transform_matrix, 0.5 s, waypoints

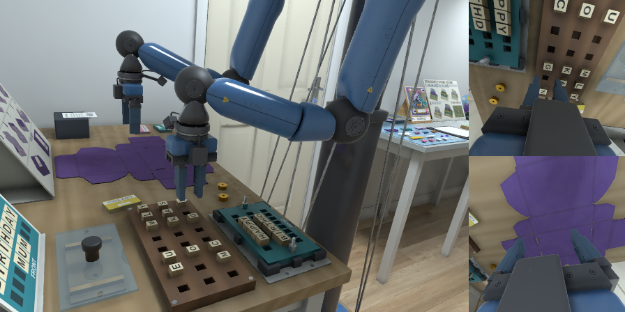R 475 -283 111, 0 0 -100, 0 -100 0, 94. L 428 86 59, 0 0 -100, 100 2 0, 29. Base. Camera 663 676 369, -47 -82 -33, -88 46 9
right matrix: 1.000 0.000 0.002 0.475 0.000 -1.000 0.000 -0.283 0.002 0.000 -1.000 0.111; gripper: 0.094
left matrix: -0.018 1.000 -0.005 0.428 1.000 0.018 0.004 0.086 0.004 -0.005 -1.000 0.059; gripper: 0.029
base: 0.000 0.000 0.000

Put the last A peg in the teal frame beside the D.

left matrix: -0.019 1.000 0.000 0.470 1.000 0.019 0.001 0.065 0.001 0.000 -1.000 0.040
